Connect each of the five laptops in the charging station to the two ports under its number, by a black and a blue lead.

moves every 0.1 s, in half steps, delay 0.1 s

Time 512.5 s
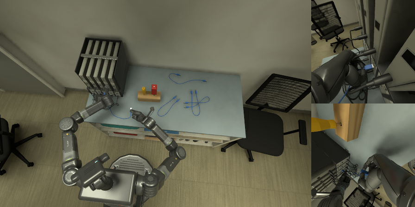C569 R450814354409498542512594532001t519535605i518557608m506545563r490543556l478542551e540816272 L391827389509589545600493494000t516463606i519448607m507455562r490457556l478458551e356776314

L502500505
L501500503
hold
hold
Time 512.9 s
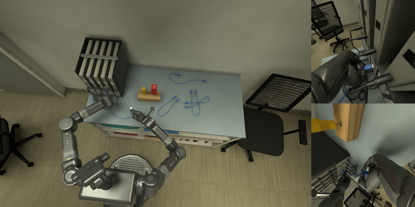C569 R450814355409498542512594532001t519535605i518557608m506545563r490543556l478542551e540816272 L391827389509589545600493494000t516463606i519449607m507455562r490457556l478458551e355775314

hold
L505498507
L505498512
L508496515
L508496520
L508496520
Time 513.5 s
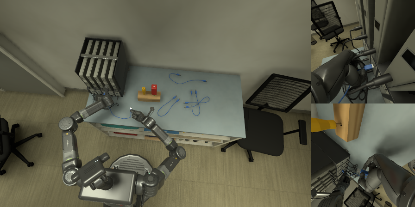C569 R450814354409498542512594532001t519535605i518557608m506545563r490543556l478542551e540816272 L391827389508589544600493494000t516463606i519448607m507455562r490457556l478458551e356775314

hold
L503498511
L502498505
L500500500
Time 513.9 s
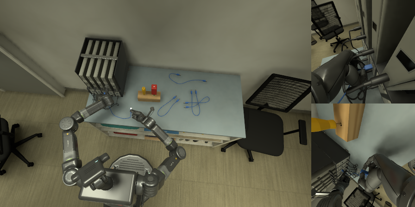C569 R450814354409498542512594532001t519535605i518557608m506545563r490543556l478542551e540816272 L392827390509589545600493494000t516463606i519448607m507455562r490457556l478458551e356775314

L499500497
L500500496
hold
hold
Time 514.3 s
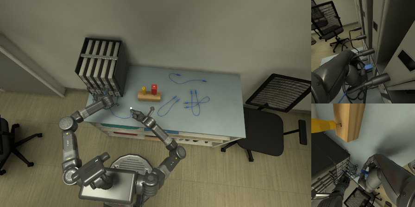C569 R451814355409498542512594532001t519535605i518557608m506545563r490543556l478542551e540816272 L392827389509589545600493494000t517463606i519448607m507455562r490457556l478458551e355775314

hold
Lt502490495i502509495m500500501r500500501
Lt501499500i500498499m500501505r500500503l501501503
Lt500509501i498486501m500501509r500504506l501502507
Lt500512501i498482501m500501507r500503508l500502505
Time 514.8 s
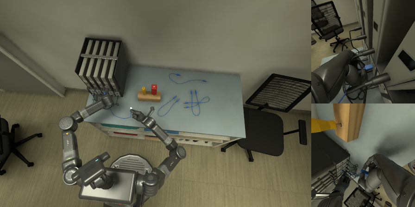C569 R450814355409498542512594532001t519535605i518557608m506545563r490543556l478542551e540816272 L392827389509589545600493494000t517465606i519445607m507456567r490458559l479459554e355775314

L498500499t500513501i498482500
Lt500507501i498487500m499500504r500500504l500500502
Lt500502500i499492500
Li499495500
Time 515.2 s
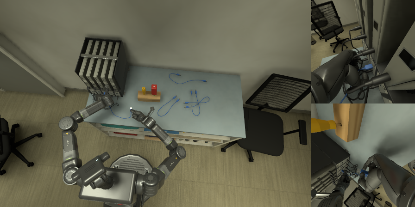C569 R450814355409498542512594532001t519535605i518557608m506545563r490543556l478542551e540816272 L392827389509589545600493494020t517476607i516426607m506456574r490460566l478460558e355775314

Li500498500m500500501l501500501
Li500500501
Li500501501
Li500502501l500501501
Li500502501
Li500502501
Li500502501
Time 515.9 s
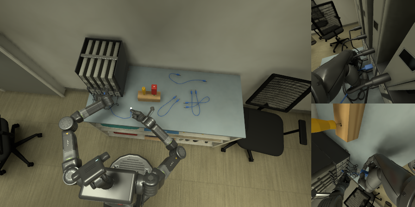C569 R450814355409498542512594532001t519535605i518557608m506545563r490543556l478542551e540816272 L392827389509589545600493494019t517476607i517429608m506456574r490460566l479461560e355775314

Li500502500
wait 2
R493488501504498502500
R480470508507496504500
R461442518511494508500 L499492497
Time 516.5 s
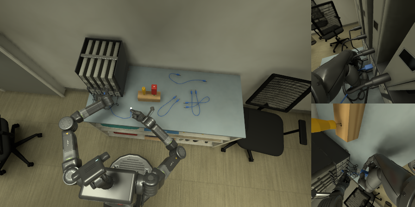C569 R449812355409496541511594534001t519535605i518557608m506545563r490543556l478542551e540816273 L392827389509589545600493494018t517476607i517430608m506456574r490460566l479461560e355775314

R443416526514492512500 L498484492
R428398532518488517500e448478559 L496468482500502500500
R425390535520488518500e444472563 L494452465502504501500
R425386535522488518500e437468562 L493446442503516504500
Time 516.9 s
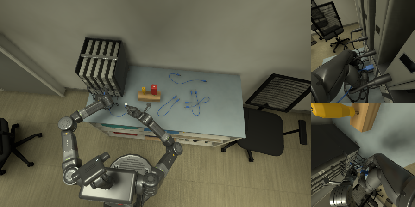C569 R438797361407485535501591542001t519535605i518557608m506545563r490543556l478542551e531813283 L391824387509589544600493493018t517476607i517430608m506456574r490460566l479461560e352773313

R422386535522488518500t500504499i501495497e431468561 L488458412505534507500
R422384535522488518500 L485464397507548499500
R419386536522488518500t500505498i501494496 L484456398511552483500e377484421
R422386535520488518500t501507497i502493496 L489438424515544463500e381484409
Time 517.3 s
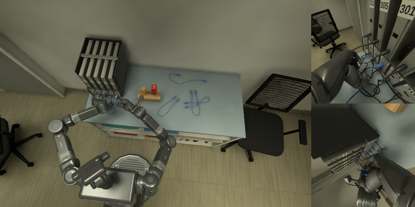C569 R422772368408468522485582556001t519535606i518557608m506545563r490543556l478542551e517806294 L389815369522586545594493467018t517476607i517430608m506456574r490460566l479461560e333769303

R425390535520488518500t501508496i502492495 L494426456513532446500
R437402530519490515500t501510495i502491494 L498420483513522434500
R454426523514494512500t501510495i501489494 L501418498511516429500
R472452514509496509500t501511494i501489493 L503418504509514428500
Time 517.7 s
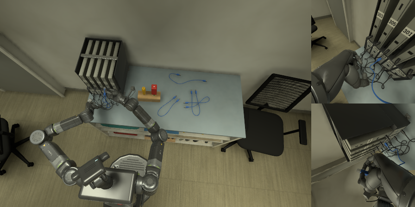C569 R410755373410458512474573563001t520535606i519557608m506545563r490543556l478542551e503797302 L389802364555570545581468451018t517476607i517430608m506456574r490460566l479461560e316769286

R488476505t501509496i502491495 L504416505509512428500
Rt500505498i501494497 L503418506509512428500e464502440
Rt500504498i501495497 L504420505510512426500e470504446
L504420505510512426500e475504453
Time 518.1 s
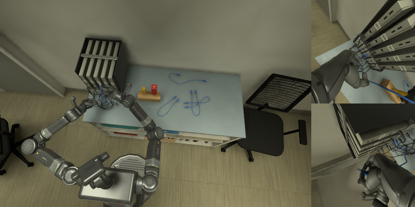C569 R407751375411455510471571564001t520535606i518557608m506545563r490543556l478542551e500796302 L391784365586528542550436442018t517476607i517430608m506456574r490460566l479461560e309769275

L504424505510512426500
L508422506509512428500
L513424505511514429500
L528428506510512435500
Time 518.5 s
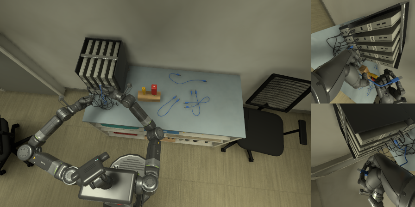C569 R407751375411455510471571564001t520535606i519557608m506545563r490543556l478542551e500796302 L393767366592482534510425435018t517476607i517430608m506456574r490460566l479461560e307771270

L550442509508508447500
L570460510504506463500
L573480507
L554492504501500494500
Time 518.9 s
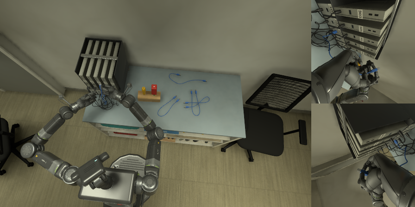C569 R407751375411455510471571564001t520535606i519557608m506545563r490543556l478542551e500796302 L403759368585457530487427433018t517476607i517430608m506456574r490460566l479461560e310774277

R502496496 L530496498
hold
hold
hold
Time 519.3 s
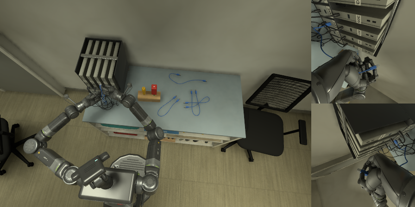C569 R407751375411455510471571564001t520535606i519557608m506545563r490543556l478542551e500796302 L406758368585457530487428432018t517476607i517430608m506456574r490460566l479461560e311773279

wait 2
R504496497
L505496496
R504496497
hold
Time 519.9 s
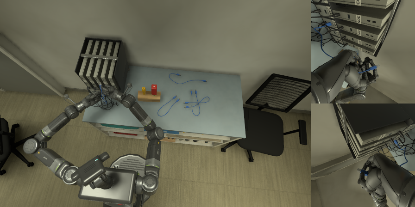C569 R407751375411455510471571564001t520535606i519557608m506545563r490543556l478542551e501796302 L407758368585457530487428432018t517476607i517430608m506456574r490460566l479461560e311773279

R504498497 L504498497
hold
L504496500501502503500
L509492505502512510500
L515484510502522517500
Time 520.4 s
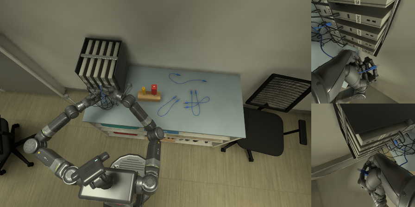C569 R407751375411455510471571564001t520535606i519557608m506545563r490543556l478542551e501796302 L407758369587459528487427432018t517476607i517430608m506456574r490460566l479461560e312773280

L521478511503530520500
L526478507503524515500
Rt500505498i501496498 L529482502
L525486500
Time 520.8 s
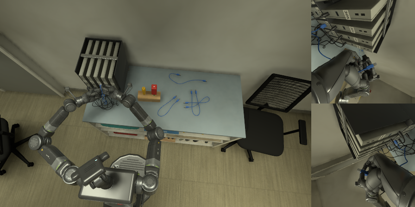C569 R408751375411455510471571565001t520535606i519557608m506545562r490543556l478542551e501796302 L411756370594468514485427434018t517476607i517431607m506456574r490460566l479461560e317775286

Rt500507497i501494497 L522488498
Rt500508496i501493496 L517490498
Rt501509495i502491495 Li499498502
Rt501510495i502490495 L513492498501502498500
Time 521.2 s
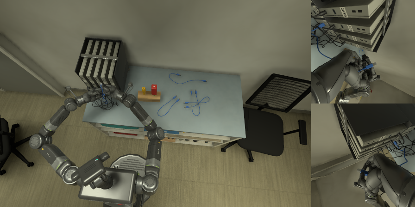C569 R409751375411456510472571565001t520535606i519557608m506545562r490542556l478542551e501795302 L412755371594468515485427434017t517476607i517431606m506456574r490460566l479461560e317774287

Rt501512494i502489494 Li499497503
hold
Rt501513493i502488493 Lt501495500i500502503
Li500503502
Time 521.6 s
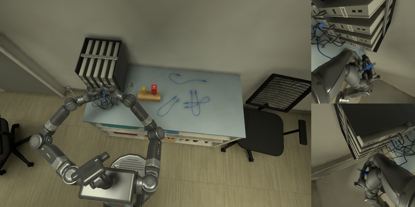C569 R409751376411456510472571565000t520535606i519557608m506545561r490542556l478542551e502795302 L412755371594468514485426434016t517475607i517432606m506456574r490460566l479461560e317774287

Li500503502
Lt500497500i500503502
Li500503502
Li500503502
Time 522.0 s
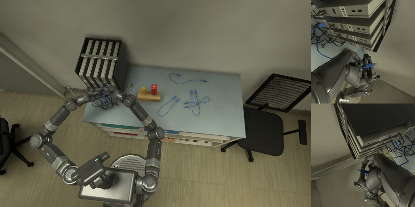C569 R409750375411456510472571565000t519535606i523556608m506545561r490542556l478542551e501795302 L412755371594468514485426434008t517470607i518438606m506457574r490460566l479461560e317774287

Lt500498500i500503502
Lt500497499i500503501
Lt500496499i500504501
Rt502513493i499487492 Lt500496500
Lt500497500i500504501
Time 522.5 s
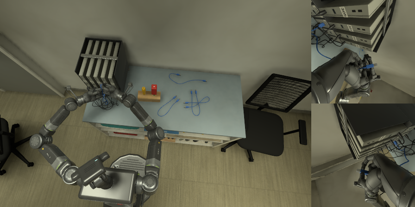C569 R408750375411456510472571565000t519536606i521557608m506544561r490542556l478542551e501795302 L412755371594468514485426434003t517466606i518440607m506457574r490460566l479461560e317775288

Lt500497500i500504501
Ri503488494
Lt500503500i500504501
Li500505500
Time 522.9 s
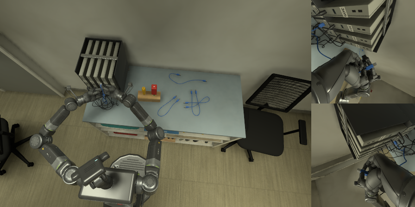C569 R408750375411456510472571565000t520535606i525556609m506544561r490542555l478542551e501795302 L412755371594468514485426434000t517464606i518442608m506457574r490460566l479461560e317775288

Ri496486490
Li501505500
hold
Rt504513493i500487492 Li500505500
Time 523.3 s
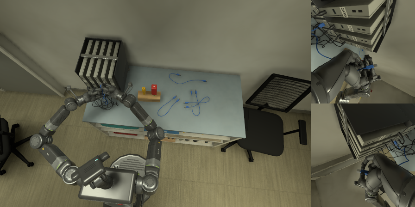C569 R408750375411456510472571565000t519535606i520556609m506544561r490542555l478542551e501795302 L412756371594468514485426434002t517467607i519445608m506457574r490460566l479461560e317775288

Li500505500
hold
Ri502488493 Lt501497499i501503498
Lt500499500i500502499
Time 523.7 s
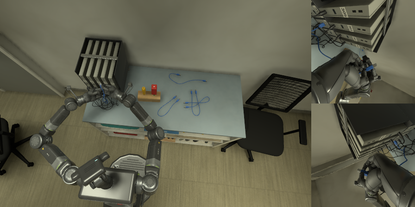C569 R408750375411456510472571565000t521535606i519556609m506544561r490542555l478542551e501795302 L412756371594468514485426434001t517467607i519446609m506457574r490460566l479461560e317775288

Lt500495500i500503499
Rt498513493i500486491 Lt500495500
hold
Lt500496500
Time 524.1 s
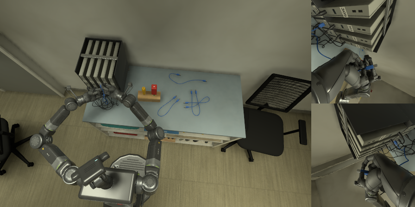C569 R408750375411456510472571565000t519536606i520557609m506544561r490542555l478542551e501795302 L412756371594468514485426434000t518462606i519445608m506457574r490460566l479461560e317775288

Lt500499499i500503499
Lt500497498i501506497m500500498r500500498l500499498
Lt500497498i501507497m500500497r500500497l501500497
Lt500496498i501507497m500500497r500500497l501500497
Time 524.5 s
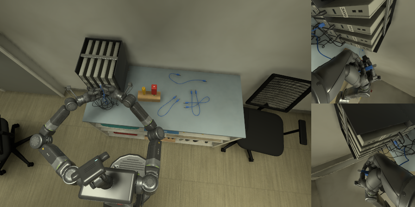C569 R408750375411456510472571565000t519535606i518557610m506544561r490542555l478542551e501795302 L412756371594468514485426434000t518459605i519446607m506456572r490460564l479461558e317775288

Lm500500497r500500497l501500497
Lt501500500i500504499m500500497r500500497
Lt500502501i500502500
Lt500504501i500499500m500500499r500500499
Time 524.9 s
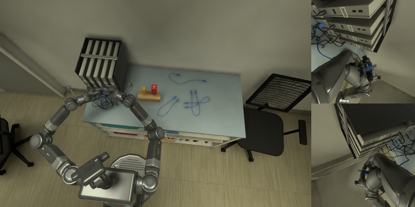C569 R408750375411456510472571565000t519535606i518557610m506544560r490542555l478542551e501795302 L412756371594468514485426434000t518459605i519447607m506456569r490460561l479461555e318775288

Lt499510502i499491501m500500502r500500502l500500502
Lt499513501i498485500
L510490494t500513502i498485501m500500502
Lt500509501i498487501m500500502r500500502l500500502
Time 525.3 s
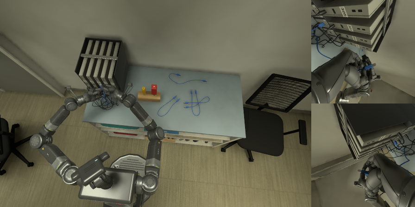C569 R409751376411456510472571565000t519535606i518557610m506545562r490543556l478542551e501795302 L413755370594468514484426434011t517472607i518436606m506456571r490460563l479461557e317774288

Lt500505500i498489502m500500502r500500502
Lm500500503r500500502l500500502
Li499491503r500500502l500500502
hold
